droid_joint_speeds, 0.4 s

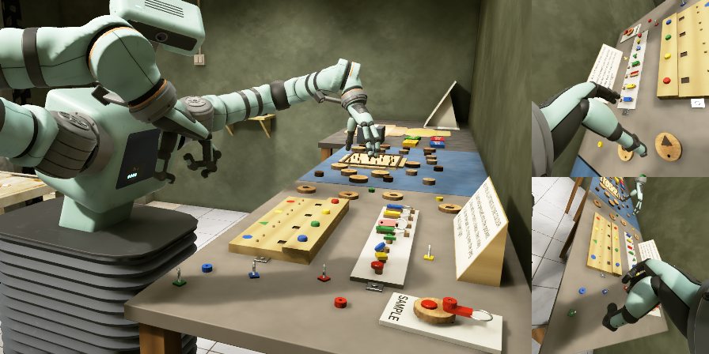R joints 81 119 -44 123 155 -70 -10, 440 -293 961, 0 0 -100, 54 84 0, 27, tips 13 12 92, 13 66 92, 5 36 63. L joints 95 86 -55 101 126 -76 16, 593 251 930, 0 0 -100, -71 70 0, 81, tips 13 10 103, 18 -89 104, 3 -90 105. Torso joints 91. Base. Camera 776 -846 1118, -35 91 -23, 93 37 1

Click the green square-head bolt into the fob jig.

[-0.20, -0.13, -0.50, 0.01, 0.15, 0.11, -1.34, 0.90, 0.003, 0.023, 0.001, 0.002, -0.018, 0.001, 0.000, 0.000, 0.000, 0.00, 0.00, 0.00, 0.01, 0.00, 0.00, 0.00, 0.00, 0.000, 0.000, 0.000, 0.000, 0.000, 0.000, 0.000, 0.000, 0.000, 0.000, 0.000, 0.000, 0.000]
